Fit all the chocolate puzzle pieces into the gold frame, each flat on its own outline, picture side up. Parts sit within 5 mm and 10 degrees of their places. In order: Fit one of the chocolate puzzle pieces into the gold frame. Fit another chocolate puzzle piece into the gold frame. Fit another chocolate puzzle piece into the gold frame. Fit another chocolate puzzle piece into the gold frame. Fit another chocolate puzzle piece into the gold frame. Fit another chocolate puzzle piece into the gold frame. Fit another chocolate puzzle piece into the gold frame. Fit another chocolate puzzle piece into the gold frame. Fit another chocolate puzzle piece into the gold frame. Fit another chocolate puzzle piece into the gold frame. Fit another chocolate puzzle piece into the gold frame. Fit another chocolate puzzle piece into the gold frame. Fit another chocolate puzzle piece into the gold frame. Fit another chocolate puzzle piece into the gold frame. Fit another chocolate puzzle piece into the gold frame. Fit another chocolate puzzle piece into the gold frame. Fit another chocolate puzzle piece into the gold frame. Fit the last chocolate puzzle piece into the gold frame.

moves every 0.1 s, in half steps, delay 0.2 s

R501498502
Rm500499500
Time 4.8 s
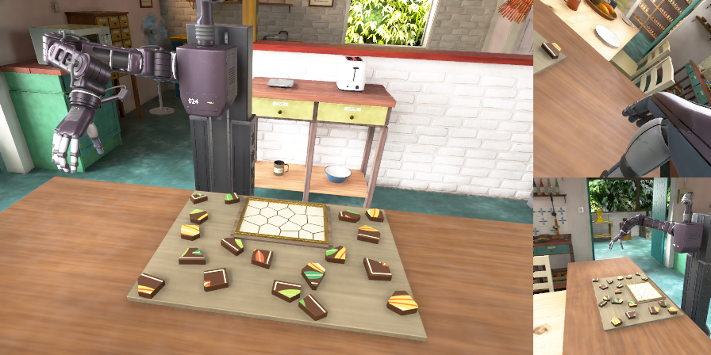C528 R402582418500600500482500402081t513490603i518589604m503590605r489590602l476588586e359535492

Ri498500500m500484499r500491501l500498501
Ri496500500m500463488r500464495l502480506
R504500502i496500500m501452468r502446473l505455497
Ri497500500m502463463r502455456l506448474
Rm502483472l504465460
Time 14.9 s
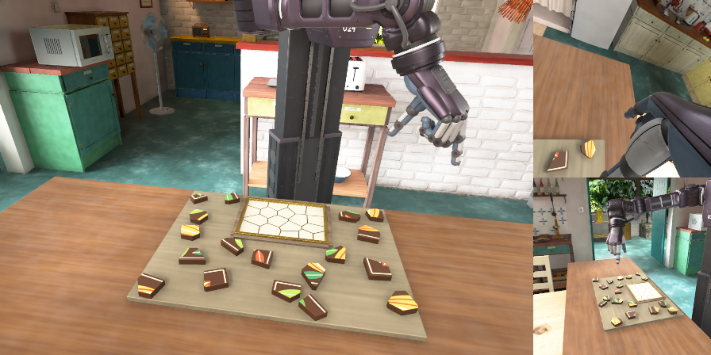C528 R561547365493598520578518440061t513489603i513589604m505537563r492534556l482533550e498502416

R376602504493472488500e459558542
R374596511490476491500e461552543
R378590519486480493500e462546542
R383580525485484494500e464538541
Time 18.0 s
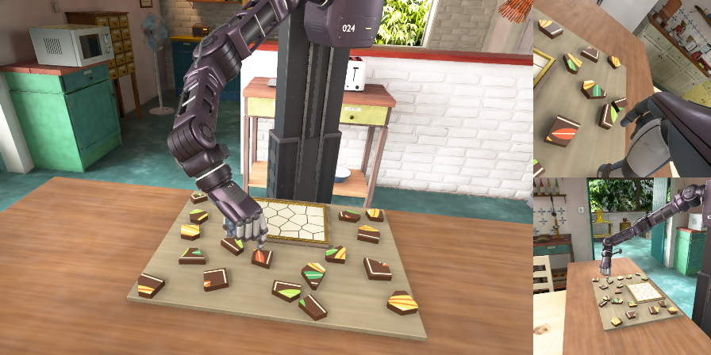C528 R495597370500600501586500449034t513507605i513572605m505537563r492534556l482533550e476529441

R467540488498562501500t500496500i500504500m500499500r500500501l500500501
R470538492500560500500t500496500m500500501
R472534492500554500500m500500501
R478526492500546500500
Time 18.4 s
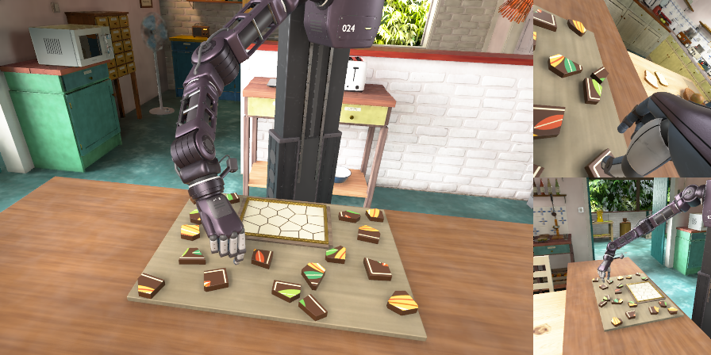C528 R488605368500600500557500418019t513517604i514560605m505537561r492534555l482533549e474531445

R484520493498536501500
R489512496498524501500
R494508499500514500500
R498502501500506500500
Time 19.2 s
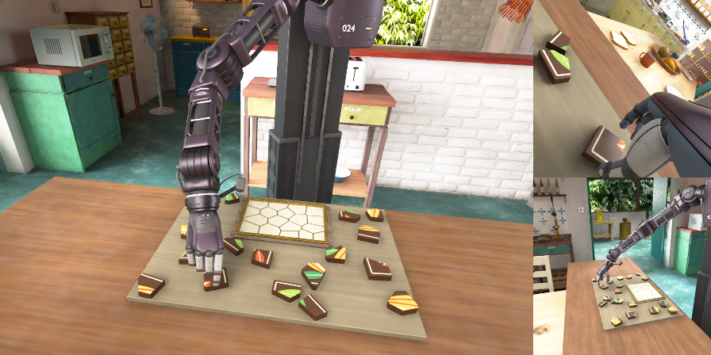C528 R482612366500600500522500402031t513509605i513569605m505537562r492534556l482533550e476534445

R501514504
R503520503500502500500
R503520503t500506500i500495500
R504514502
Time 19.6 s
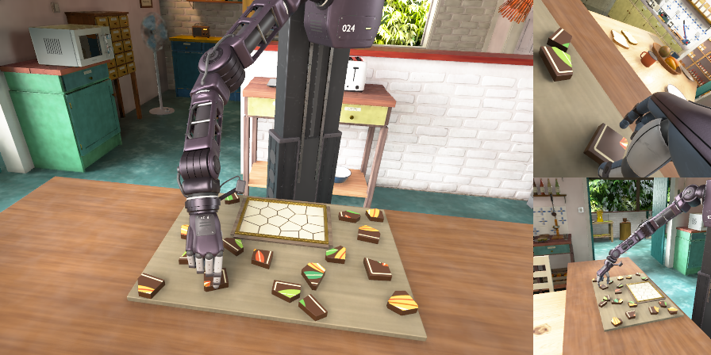C528 R481614366501600500522500402031t513509605i513569605m505537562r492534556l482533550e478534445

R503506503
R501502502t500504500i500495500
Rt500502500i500497500r500500499
Rt500506499i500493499m500500499r500500498l501500499
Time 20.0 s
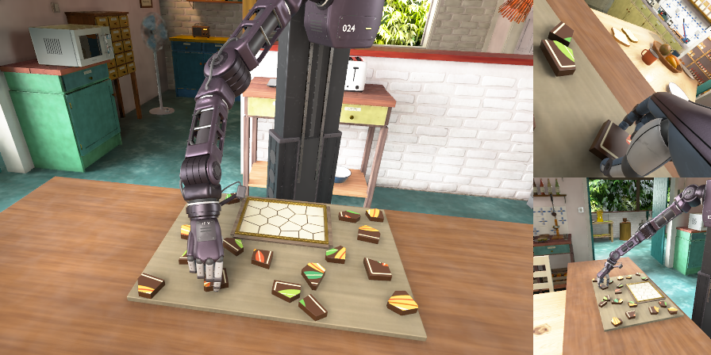C528 R482616366501600500521500402025t513513605i513566605m505537562r492534556l482533550e481536444

R503498503t501511498i501489498m500500497r500500497l501500498
Rt501512498i501488498
Rt501513498i501487498m500500497r500500497l501500498
Rm500500497l501500498
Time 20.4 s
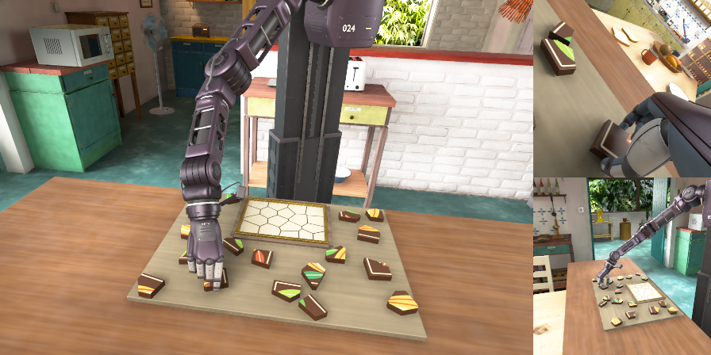C528 R482617366500600500521500402023t513514604i513564605m505537561r492534554l482533549e481536444

R503496503r500500498
R503492503m500500497r500500498l500500498
R501482502
R503472500t500513498m500500498r500500498l500500498
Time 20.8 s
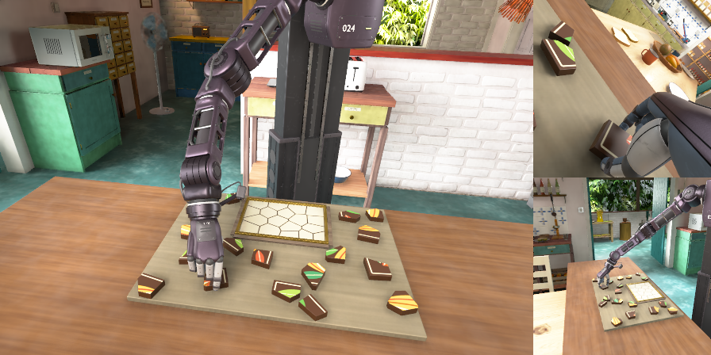C528 R482617366500600500521500402023t513515604i512563605m505537557r492534552l483533547e481536444

R506464508m500500498r500500498
R515460518500502500500
R528464534500504500500m500501498r500501498l500501498e446466526
R544472549500508500500
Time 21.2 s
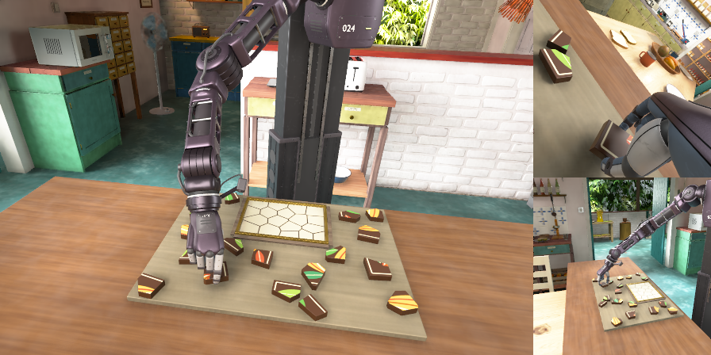C528 R482611367500600500521500402023t512515604i512563605m505537555r492533549l482533545e476534446

R561482567502510499500
R572490578502514499500
R584496592500516500500
R593498602500518500500r500501499l500501500
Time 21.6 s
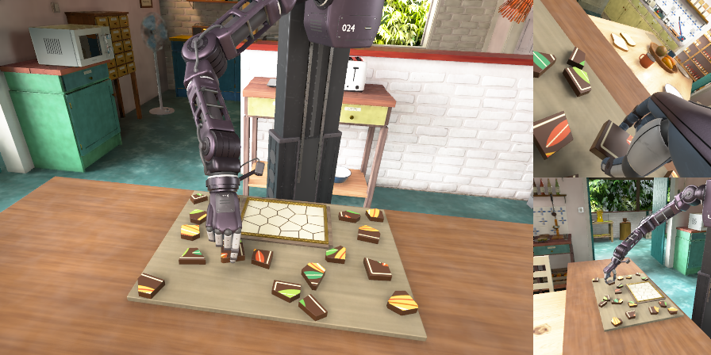C528 R491607377500600500516500401023t512515604i512563605m505538553r492534548l482534543e467529453

R598498608499518498500
R601498609499518498500
R599500607500518500500
R598504606500518500500
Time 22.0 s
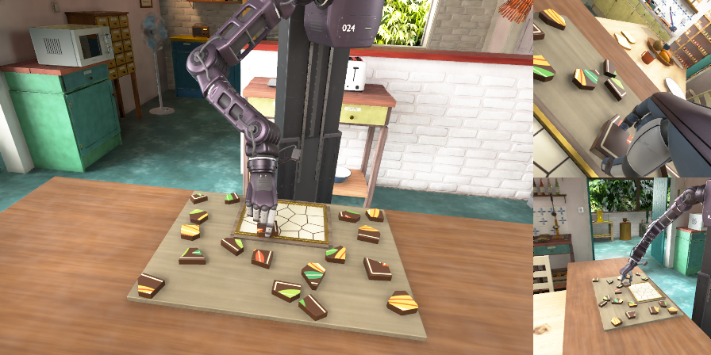C528 R508606397500600500504500400023t512515604i512563605m505538553r492535547l482535543e466537467

R590508599500518500500
R580512587500516500500e556548558
R569514573500512500500
R554516559501508502500
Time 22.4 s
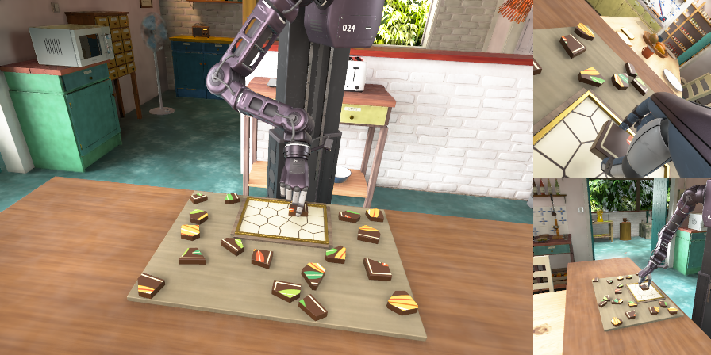C528 R527607417500600500491500400023t512515604i512563605m505538553r492535547l482535543e475549481

R540514542501506502500
R526512525502504499500
R514508514
hold
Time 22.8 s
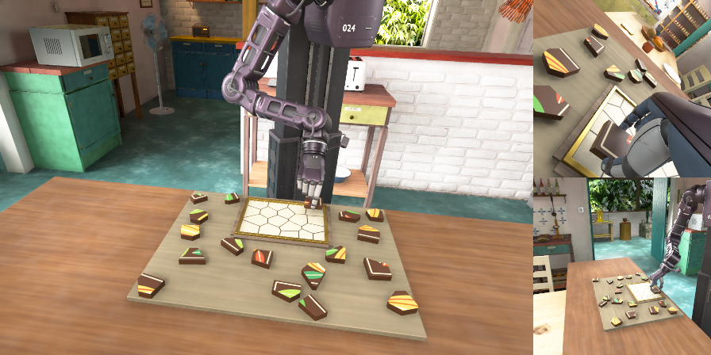C528 R536610428500600500485500401023t512515604i512563605m505538553r492535547l482535543e484556490

hold
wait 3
R503502497
hold
hold
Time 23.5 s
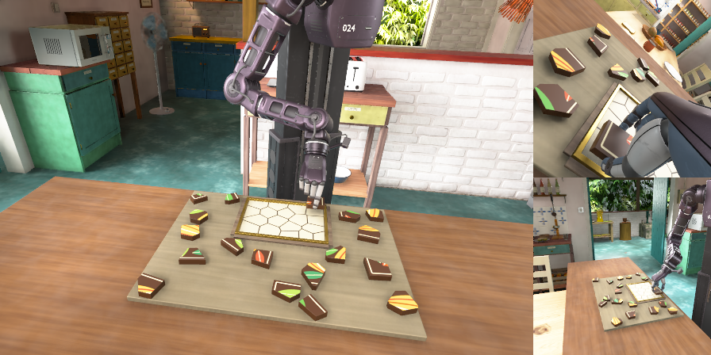C528 R537611429501600500485500401023t512515604i512563605m505538553r492535547l482535543e485556491

hold
R502502499498502501500
R502504499
R502508499
R501512502
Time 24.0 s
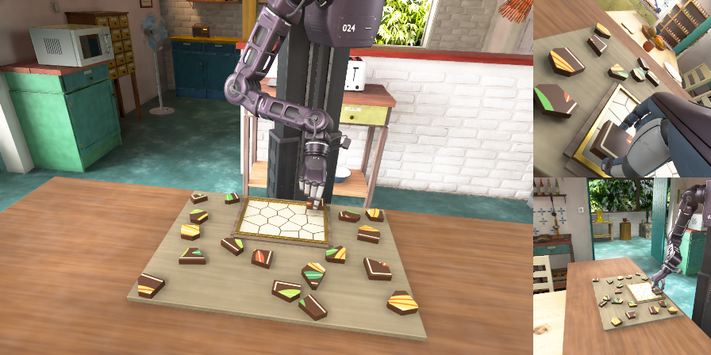C528 R537611429500600500484500401023t512515604i512563605m505538553r492535547l482535543e486556491

R501516502
R503516500
R504512502
R504506502
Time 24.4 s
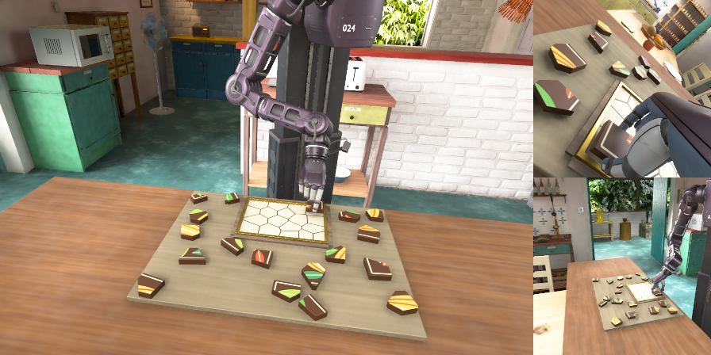C528 R537614429500600500484500401023t512515604i512563605m505538553r492535547l482535543e487557492

R504502502
R503502500t500510499i501491499r500501500
Rt500503500i500497500
Rt500499500i500501500r500499500
Rt500496500i500503500r500499500
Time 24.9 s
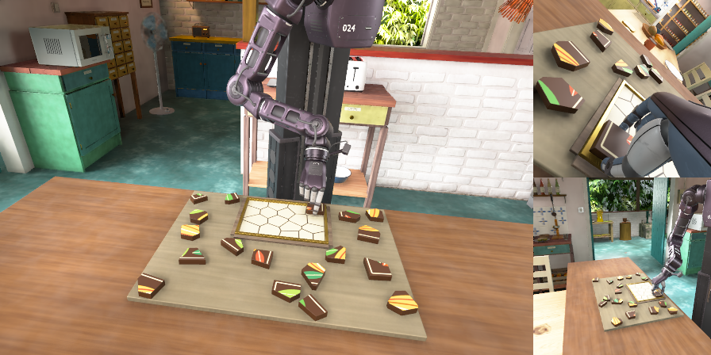C528 R538615429500600499484500401023t512515604i512564605m505538553r492535547l482535543e487557492

Rt500495500i500504500
hold
hold
Rt500499500
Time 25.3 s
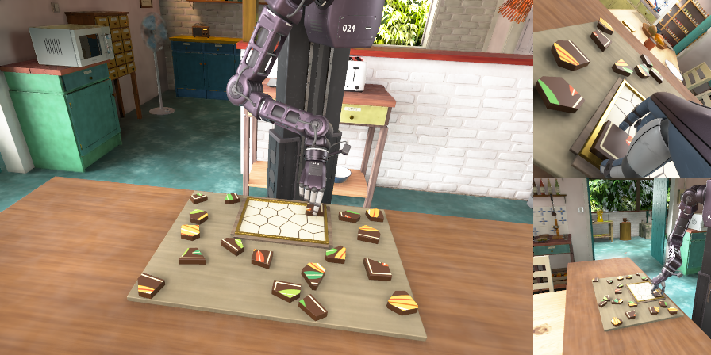C528 R538615429500600500484500401028t512512605i512567606m505538553r492535547l482535543e487557492

Rm500499504r500500502l500499503
Rm500500505r500499505
Rt500501500m500500505r500499504l500498505
Rm500500505
Rm500499504r499501503l500500502
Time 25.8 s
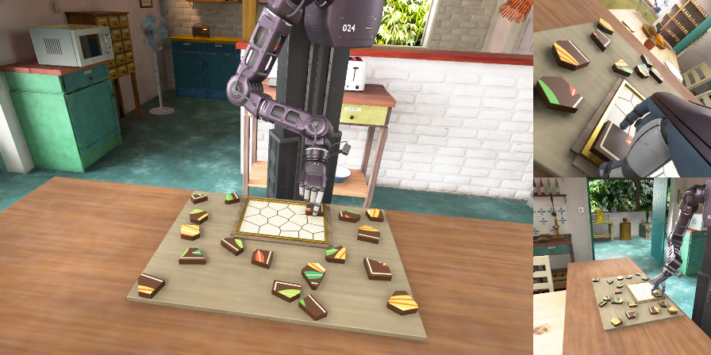C528 R538615429500600499484500401031t512509605i512569606m505537556r492534549l482534545e487557492

Rm500499503r499500504l501500501
R503498500m500500502l501500501
R503494500m500500501
R502486499r500500501l500500501
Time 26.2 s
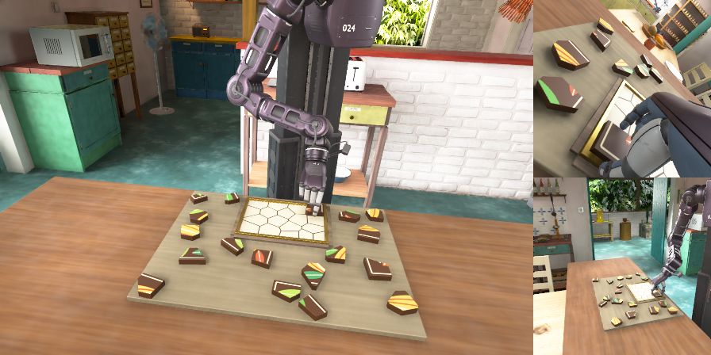C528 R538615429500600499484500401030t512510605i512569606m505537561r491534553l482533548e487557492

R500478497
R498472491t501503500i501497500
R496468480501502502500t501507499i501493499m500500499r500500499l500500499
R490470459501504502500t500502500i500498500m499500500r501500500l501500500e491496464
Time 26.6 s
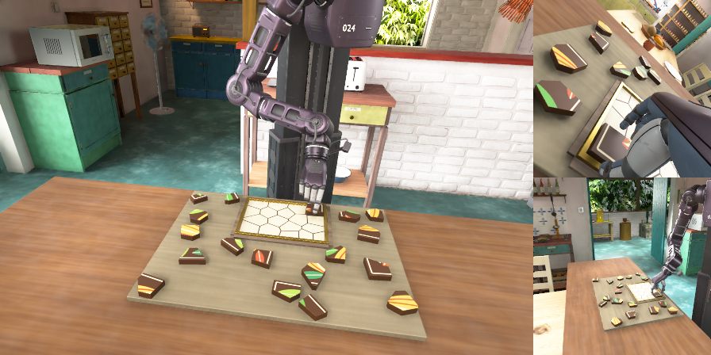C528 R538613429500600499484499401030t512510605i512569606m505537562r491534555l482533550e487557492

R482474437500504500500t500507499i500493499m500500499r500500499l500500499
R474480415500506500500t500498500i500502500m500500501r500500501l500500501
R470482398500508500500i500502500
R466480380500510500500
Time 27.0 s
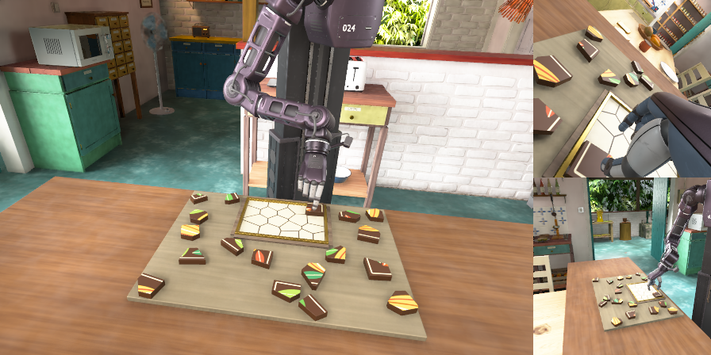C528 R535607421500600500482500402023t513514604i513564605m505537562r492534555l482533549e485556486

R461476371500510500500
R458468366500510500500
R458460366500510500500e513472406
R461456371500510500500e515468409
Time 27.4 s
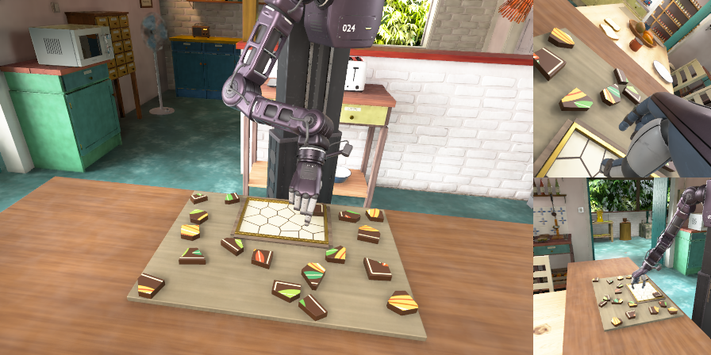C528 R528603399500600500476500403026t513513604i513566605m505537563r492534556l482533550e487555471

R464454384498508501500e519468417
R471458402498508501500e521470431
R477464423
R484472446499504498500
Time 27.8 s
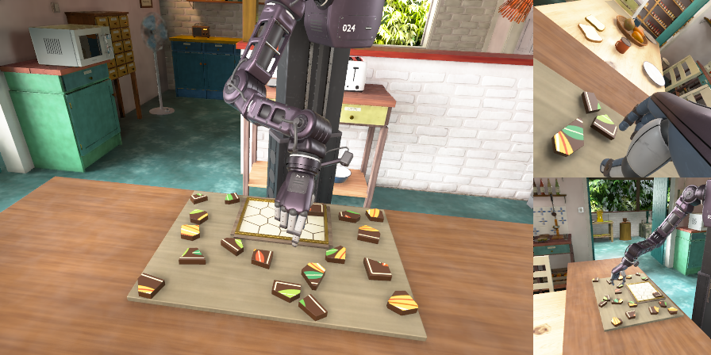C528 R520595374500600501470501405026t513513604i513566605m505537563r492534556l482533550e490549454

R490480466
R496488483498502501500
hold
hold
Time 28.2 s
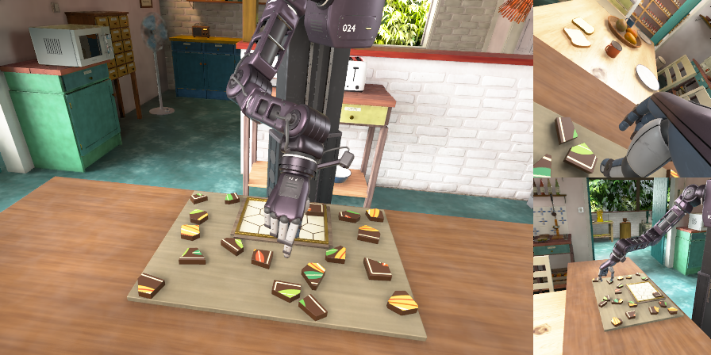C528 R516590361501600500467501406026t513513604i513566605m505537563r492534556l482533550e493545445

hold
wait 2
R501498504
hold
hold
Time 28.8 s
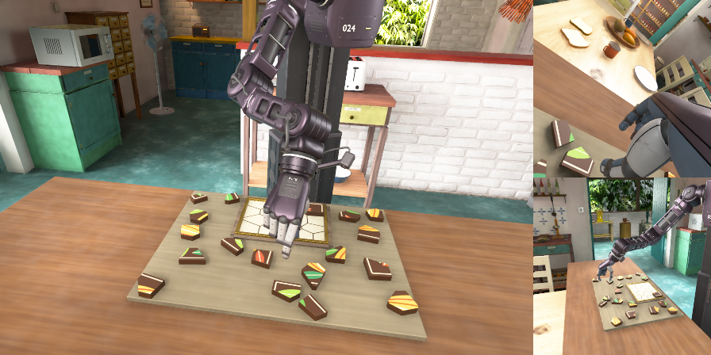C528 R516589360500600500467500406026t513513604i513566605m505537563r492534556l482533550e494544444

hold
R501500502
R501508502e498508501
R501522502e498524501
R503540503e498540501
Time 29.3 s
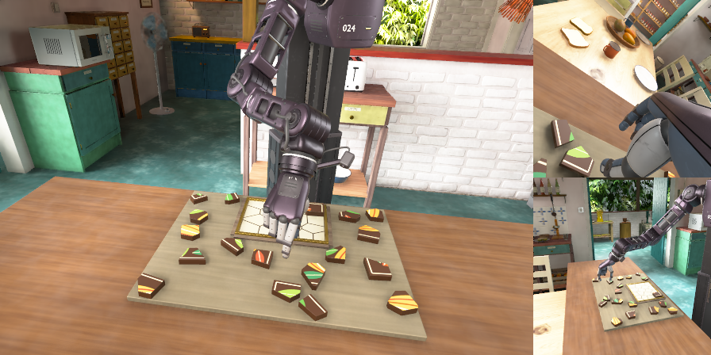C528 R516589360500600500467500406026t513513604i513566605m505537563r492534556l482533550e494544444

R501554502e501548502
R501556502e501548502
R501552502e501548502
R501544502e498546501
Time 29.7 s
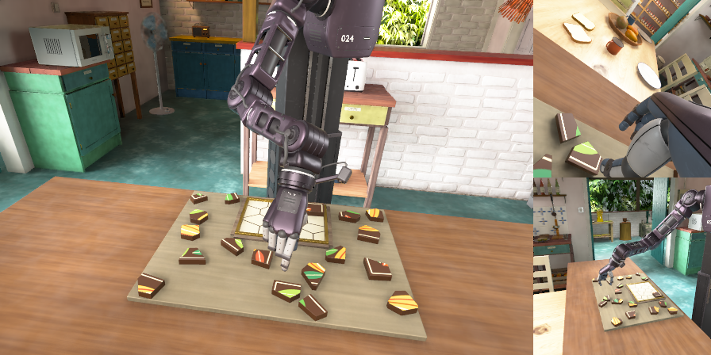C528 R516598360500600500467500406026t513513604i513566605m505537563r492534556l482533550e494551444

R501542502e498546501
R501542502e498546501
R501536502e497544500
R501522502e496534498
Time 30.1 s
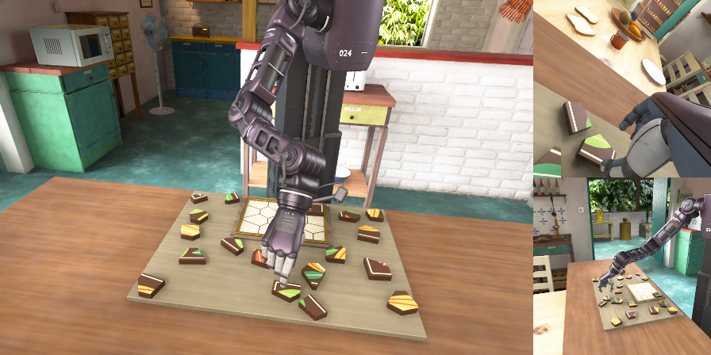C528 R516608360500600500467500406026t513513604i513566605m505537563r492534556l482533550e494560444

R501508502
hold
hold
hold
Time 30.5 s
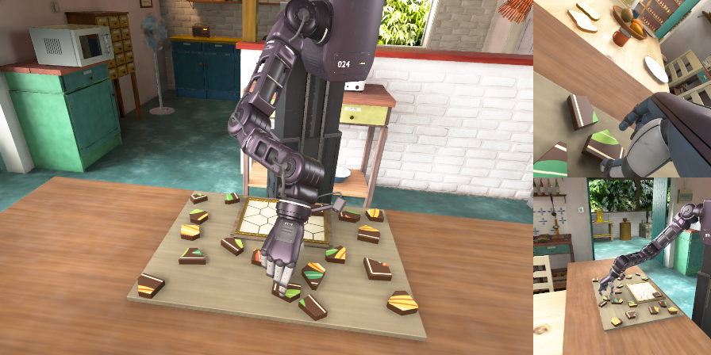C528 R516612360500600500467500406026t513513604i513566605m505537563r492534556l482533550e494567444

hold
R503508503
R501516504
R501522504
R500520503t500505500i500494500
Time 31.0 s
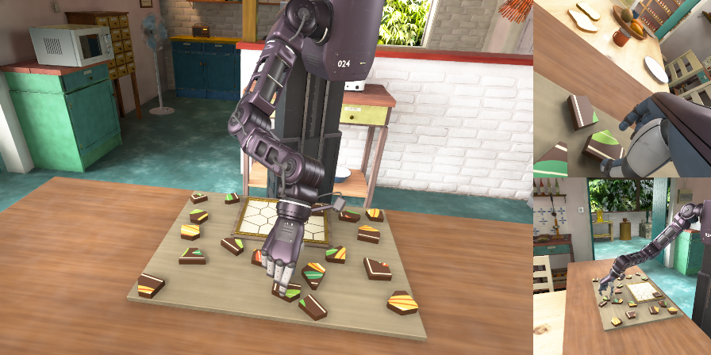C528 R516612360500600500467500406026t513513604i513566605m505537563r492534556l482533550e494567444

R501514502i500490500
R501508502i500495500
Rt500504500i500495500
Rt500502500i500497499r500500499
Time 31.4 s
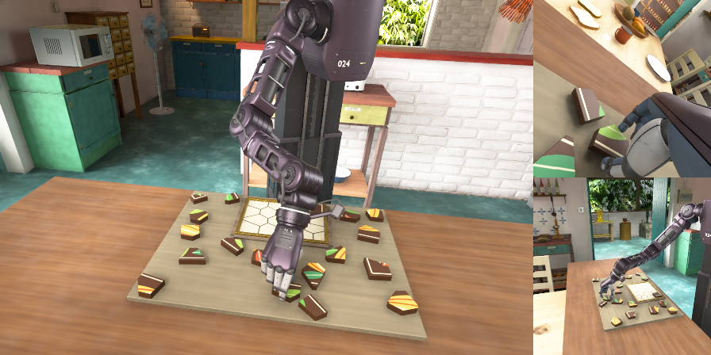C528 R516616361500600500467500406021t513516604i513561605m505537563r492534556l482533550e495568445

Rt500507499i501492498m500500498r500500498l501500499
Rt501511498i502488497m500500497r500500497l501500498
hold
Rt501512498i501488498m500500497r500500498l501500498
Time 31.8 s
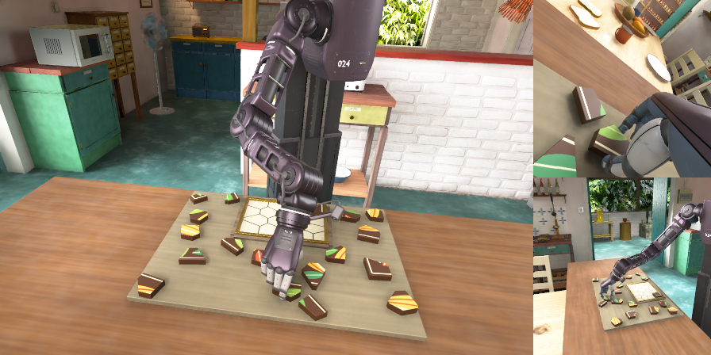C528 R516616361500600500467500406018t513517604i513559605m505537562r492534555l482533550e495568445

Rm500500497r500500498l501500498
R501496502r500500498
R501492502i501488497m500500497r500500498l500500498
R501484502
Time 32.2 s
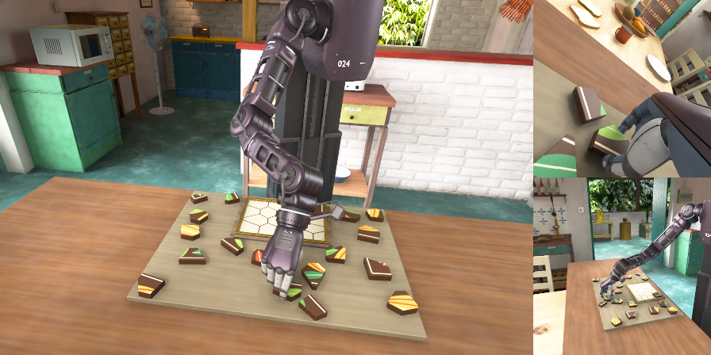C528 R516616361500600500467500406017t513518604i513558605m505537558r492534553l483533547e495568445

R500474503m500500497r500500498l500500498
R498466510
R498462520
R494464536i502489497m500501498r500501498l500501499
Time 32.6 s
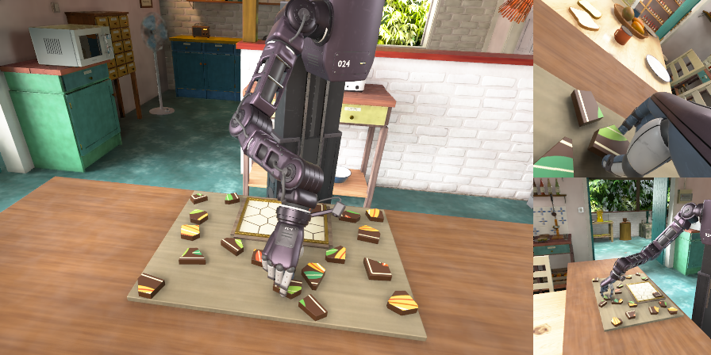C528 R516614361500600500467500406017t513517604i512558605m505537555r492534551l482533546e494568445

R489472553
R485480572
R482492591500498500500
R479498606
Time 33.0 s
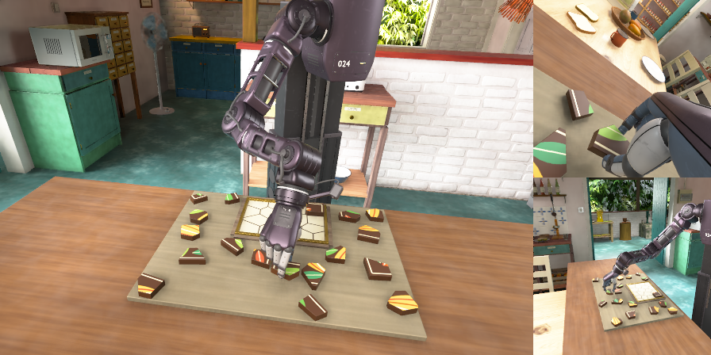C528 R514607367500600500467500406018t513517604i512558605m505538553r492534548l482534544e488568449

R475500620502498499500r500501499l500501499e427490587
R474500628502498499500
R472500632
R474502631500498500500
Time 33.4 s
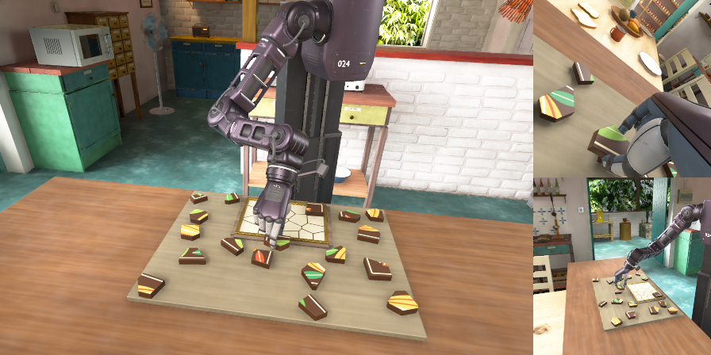C528 R510606386500600499468500405018t513517604i513558605m505538553r492535548l482534544e476568463

R474506625501498502500
R477510616501498502500
R479514603e467462592
R482516588500498500500
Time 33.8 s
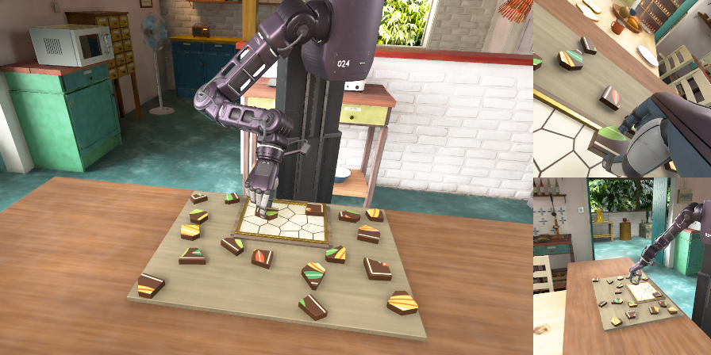C528 R505606412500600499469499405018t513517604i513558605m505538553r492535547l482535543e464563484

R487516568
R493514548
R497512531
R500508516
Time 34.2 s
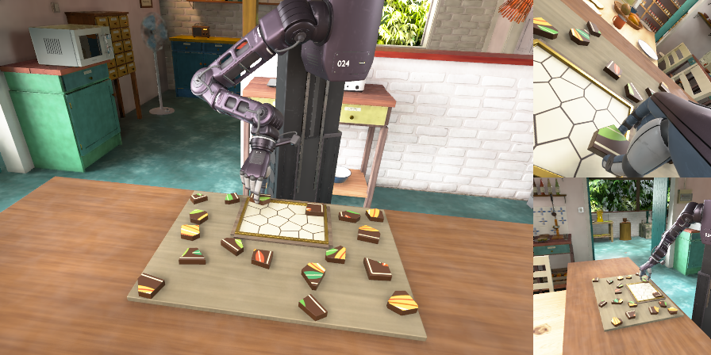C528 R501609430501600499471499404018t513517604i513558605m505538553r492535547l482535543e460556501

hold
hold
R502500499
hold
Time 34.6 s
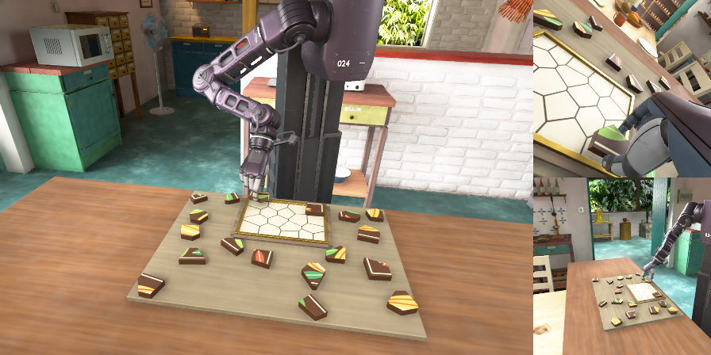C528 R500611434500600499471499404018t513517604i513558605m505538553r492535547l482535543e460555505

hold
hold
R503500497
hold
R503500497
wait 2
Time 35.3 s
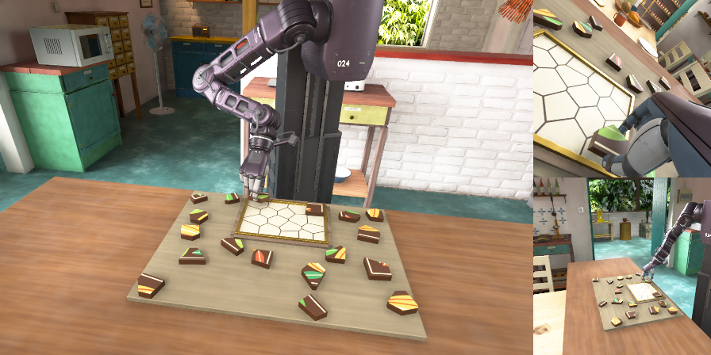C528 R500611434500600499471500404018t513517604i513558605m505538553r492535547l482535543e460555505

hold
R503502500500498500500
R503504500
R503510500
R503514500501498502500
R502514499
R502512499500500500500
